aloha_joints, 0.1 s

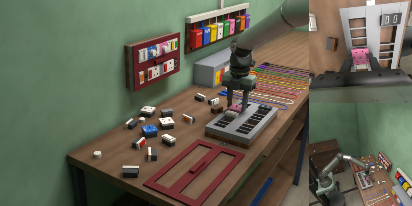R joints -1 44 -26 84 20 57 60, 610 -164 64, 0 -1 -100, -100 0 0, 45. Torso joints 434. Base. Camera 199 909 546, 55 -74 -39, -81 -59 -1
[-0.021, 0.764, -0.456, 1.474, 0.356, 0.988, 1.049, 0.41, 0.434, 0.000, 0.000, 0.000]

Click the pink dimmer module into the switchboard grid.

[-0.020, 0.767, -0.454, 1.476, 0.357, 0.983, 1.048, 0.32, 0.434, 0.000, 0.000, 0.000]
